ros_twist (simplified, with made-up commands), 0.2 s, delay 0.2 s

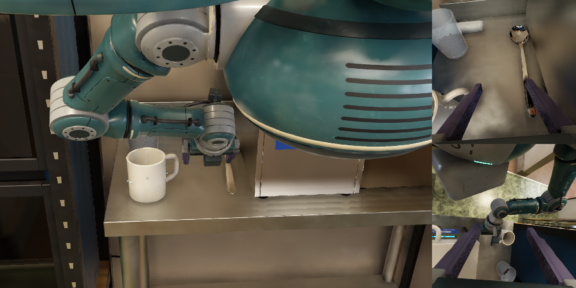R 256 69 385, -34 40 -85, 0 91 42, 80. L 361 129 62, 73 0 -69, 0 -100 0, 78. Camera -544 209 560, 89 -10 -45, -10 -100 2

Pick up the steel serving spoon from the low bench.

right_twist: {linear: {x: 0.000, y: 0.000, z: 0.000}, angular: {x: 0.00, y: 0.00, z: 0.00}}
right_gripper: {position: 0.080}
left_twist: {linear: {x: 0.102, y: -0.073, z: -0.047}, angular: {x: 0.00, y: -0.63, z: -0.07}}
left_gripper: {position: 0.040}
